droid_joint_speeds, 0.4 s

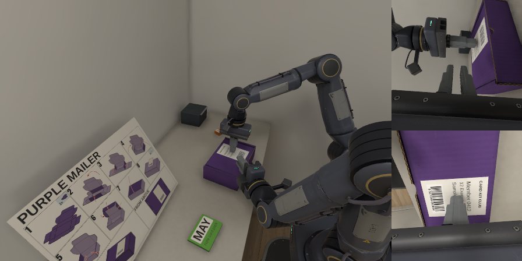R joints -19 32 12 86 -25 74 -52, 465 -53 81, 0 0 -100, 100 2 0, 0. L joints -17 12 -23 145 121 62 100, 400 62 128, 66 -75 -5, -4 4 -100, 12. Torso joints 352. Base. Camera 261 641 628, 40 -74 -54, -88 -48 0

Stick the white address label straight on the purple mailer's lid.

[0.01, 0.02, -0.01, 0.03, -0.01, -0.04, 0.01, 1.00, 0.00, 0.00, 0.00, 0.00, 0.00, 0.00, 0.00, 0.89, 0.000, 0.000, 0.000, 0.000]
